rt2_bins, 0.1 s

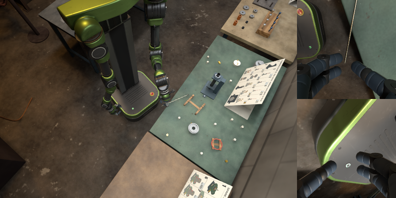R 102 -256 345, -4 54 -84, -72 57 40, 30, tips 0 -24 145, 12 23 146, -12 23 146. L 458 -8 796, 2 -4 -100, 98 -19 2, 13, tips 0 16 146, 12 -14 146, -12 -15 147. Base. Camera 795 -404 2042, -32 24 -92, 64 77 -2

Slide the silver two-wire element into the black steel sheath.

0 128 128 128 128 128 128 194 128 128 128 128 128 128 128 128 128 127 128 126 129 128 127 228 128 128 128 128 128 128 128 128 128 128 128 128
